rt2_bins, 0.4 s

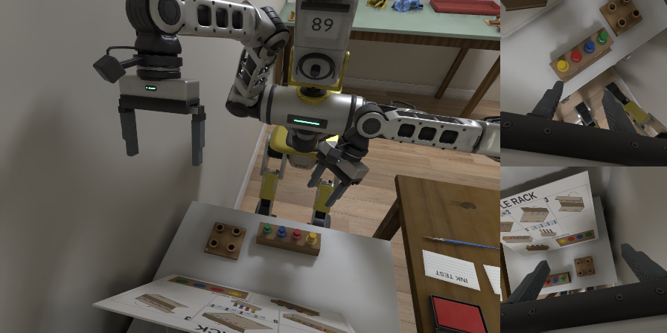R 501 -210 384, 43 5 -90, 4 -100 -3, 110. L 323 73 154, 30 -30 -91, -70 -71 0, 60. Base. Camera 769 26 689, -66 -21 -72, -28 96 -2

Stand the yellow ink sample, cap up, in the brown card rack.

1 128 128 128 128 128 128 0 128 128 128 128 128 128 115 128 128 128
